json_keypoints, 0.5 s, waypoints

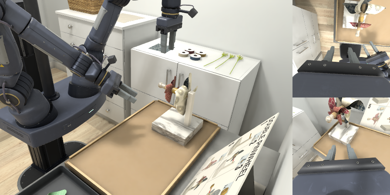R 444 24 149, 73 41 -55, 48 -88 0, 36. L 494 191 304, 0 0 -100, -12 -99 0, 44. Base. Camera 863 -612 600, -42 75 -51, 86 51 3
{"right": {"points": [356.4, -24.4, 214.8, 430.6, 48.7, 148.9, 457.5, -0.1, 148.6]}, "left": {"points": [494.7, 191.2, 424.1, 490.3, 158.9, 304.3, 498.2, 222.7, 304.0]}, "base": [0.0, 0.0, 0.000]}

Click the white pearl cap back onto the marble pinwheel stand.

{"done": true}
